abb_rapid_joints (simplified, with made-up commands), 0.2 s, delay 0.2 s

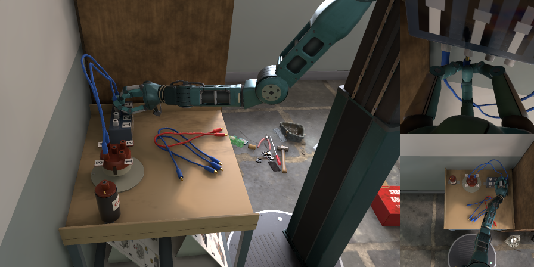R joints 30 20 59 -70 -21 -7, 636 -304 124, 97 -18 -15, 22 93 28, 9, tips 0 -15 155, 8 5 147, 12 -7 130. Torso joints 786. Base. Camera 659 632 705, -26 -74 -62, -96 29 5
MoveAbsJ [29.6,20.0,59.1,-70.1,-21.4,-7.5], v10, fine, tool0;
g_MoveTo 8.9;
Set_thumb [0.0,-15.4,154.5];
Set_index [8.1,4.7,147.5];
Set_middle [11.7,-6.7,130.0];
Set_torso [785.6];
Set_base [0.0,0.0,0.0];

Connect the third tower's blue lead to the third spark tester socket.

MoveAbsJ [29.6,20.5,57.1,-72.4,-21.2,-5.0], v50, fine, tool0;
g_MoveTo 8.3;
Set_thumb [0.0,11.8,138.1];
Set_index [-10.2,-5.6,133.2];
Set_middle [11.4,-6.7,130.2];
